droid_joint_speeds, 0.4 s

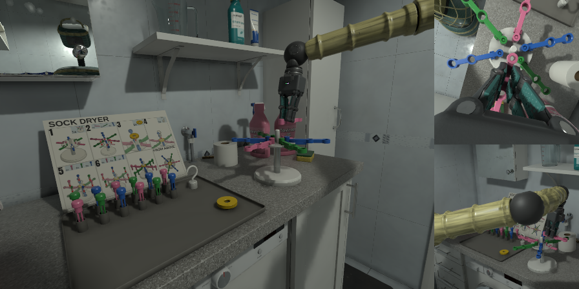R joints 130 67 43 94 118 76 -71, 723 -507 222, 1 24 -97, 100 -3 0, 11. Torso joints 754. Base. Camera 326 224 307, 71 -67 -22, -69 -72 -5

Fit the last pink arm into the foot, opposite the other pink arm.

[-0.05, 0.03, -0.04, -0.01, -0.04, -0.07, 0.01, 1.00, 0.000, 0.000, 0.000, 0.000]
